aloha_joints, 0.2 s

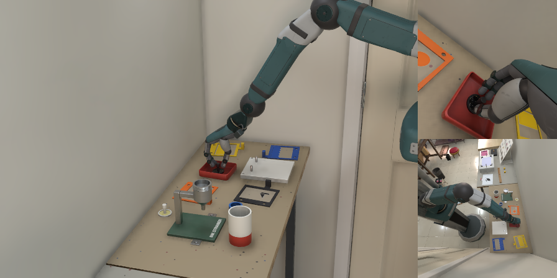R joints -4 63 85 -6 0, 707 62 36, 0 0 -100, 100 7 0, 18, tips 15 30 124, 25 62 125, 7 63 125. Torso joints 776. Camera -66 1324 743, 50 -78 -39, -85 -52 -4
[-0.073, 1.107, 1.491, -0.104, -0.001, 0.19, 0.015, 0.030, 0.124, 0.025, 0.062, 0.125, 0.007, 0.063, 0.125, 0.776]

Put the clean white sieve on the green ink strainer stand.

[-0.073, 1.107, 1.491, -0.104, 0.000, 0.21, 0.015, 0.029, 0.124, 0.024, 0.065, 0.125, 0.007, 0.066, 0.125, 0.776]
